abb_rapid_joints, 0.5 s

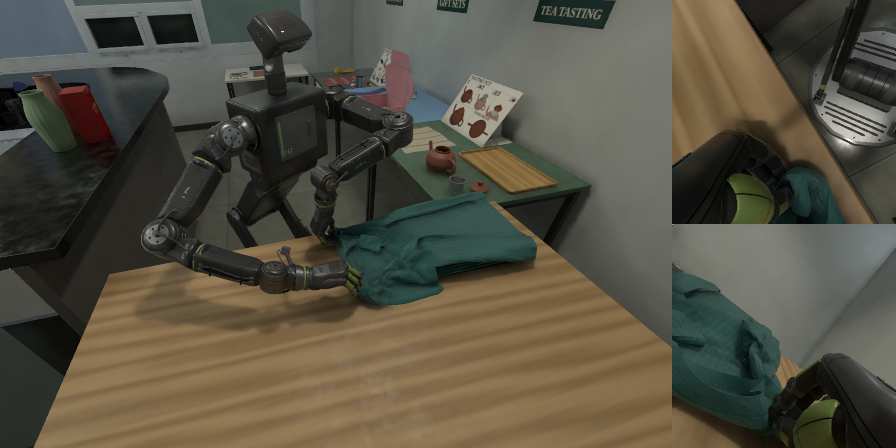R joints 25 59 -45 100 134 -22 -80, 494 -187 839, 37 49 -79, 48 63 61, 0, tips 15 47 121, 24 52 125, 3 54 126, -12 47 122, -28 49 110. L joints 88 -2 -104 101 86 -75 -14, 311 -64 839, 27 51 -82, 38 72 58, 0, tips 17 -50 122, 20 -67 125, 4 -59 127, -12 -59 122, -28 -61 110. Torso joints 385. Base. Camera 841 -605 1488, -54 56 -63, 73 68 -3
T_ROB_R: MoveAbsJ [24.9,59.4,-45.2,99.5,134.5,-22.3,-80.1], vmax, fine, tool0;
T_ROB_R: g_MoveTo 0.0;
T_ROB_R: Set_thumb [14.9,46.7,121.4];
T_ROB_R: Set_index [24.3,51.9,125.4];
T_ROB_R: Set_middle [3.5,53.8,125.9];
T_ROB_R: Set_ring [-12.4,47.3,121.7];
T_ROB_R: Set_little [-27.9,49.0,109.6];
T_ROB_L: MoveAbsJ [88.1,-2.0,-103.9,100.6,85.8,-75.2,-14.3], vmax, fine, tool0;
T_ROB_L: g_MoveTo 0.0;
T_ROB_L: Set_thumb [17.3,-50.1,122.2];
T_ROB_L: Set_index [20.0,-67.4,124.6];
T_ROB_L: Set_middle [4.2,-59.2,126.7];
T_ROB_L: Set_ring [-12.3,-59.0,122.1];
T_ROB_L: Set_little [-27.7,-60.9,109.6];
Set_torso [385.2];
Set_base [0.0,0.0,0.0];

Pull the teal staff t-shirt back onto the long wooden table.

T_ROB_R: MoveAbsJ [25.5,59.4,-45.7,99.6,134.1,-22.1,-79.6], vmax, fine, tool0;
T_ROB_R: Set_thumb [18.9,70.8,108.1];
T_ROB_R: Set_index [19.5,34.9,116.6];
T_ROB_R: Set_middle [4.2,43.3,120.8];
T_ROB_R: Set_ring [-12.4,47.6,121.6];
T_ROB_R: Set_little [-27.8,49.4,109.6];
T_ROB_L: MoveAbsJ [88.1,-2.0,-103.8,100.7,85.8,-75.1,-14.3], vmax, fine, tool0;
T_ROB_L: Set_thumb [19.8,-75.9,106.9];
T_ROB_L: Set_index [20.0,-53.8,120.5];
T_ROB_L: Set_middle [4.8,-46.2,120.9];
T_ROB_L: Set_ring [-12.3,-59.1,122.1];
T_ROB_L: Set_little [-27.7,-61.0,109.6];
